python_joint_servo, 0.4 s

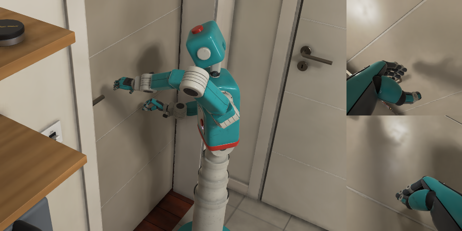R joints -37 13 5 130 94 32 -56, 269 -251 855, 84 -16 -52, 36 -55 75, 0, tips 8 31 81, 13 30 82, 2 32 83, -8 33 80, -18 33 72. L joints 152 15 -136 107 19 -4 150, 375 -72 1081, 11 -53 -84, -80 46 -39, 44, tips 10 -4 82, 14 -58 83, 3 -58 83, -8 -58 80, -18 -59 72. Torso joints 322. Camera 551 1378 1974, -20 -80 -57, -97 22 4
right.servo_j([-0.651, 0.220, 0.093, 2.261, 1.635, 0.554, -0.984])
right.gripper.move(0.000)
right.move_thumb(0.008, 0.031, 0.081)
right.move_index(0.013, 0.030, 0.082)
right.move_middle(0.002, 0.032, 0.083)
right.move_ring(-0.008, 0.033, 0.080)
right.move_little(-0.018, 0.033, 0.072)
left.servo_j([2.649, 0.262, -2.373, 1.862, 0.323, -0.069, 2.610])
left.gripper.move(0.044)
left.move_thumb(0.010, -0.004, 0.082)
left.move_index(0.014, -0.058, 0.083)
left.move_middle(0.003, -0.058, 0.083)
left.move_ring(-0.008, -0.058, 0.080)
left.move_little(-0.018, -0.059, 0.072)
torso.move(0.322)

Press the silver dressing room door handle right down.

right.servo_j([-0.590, 0.261, 0.077, 2.290, 1.796, 0.609, -1.339])
right.move_thumb(0.009, 0.032, 0.080)
right.move_index(0.014, 0.030, 0.082)
right.move_middle(0.002, 0.031, 0.083)
right.move_little(-0.018, 0.034, 0.072)
left.servo_j([2.725, 0.009, -2.520, 1.665, 0.326, -0.020, 2.575])
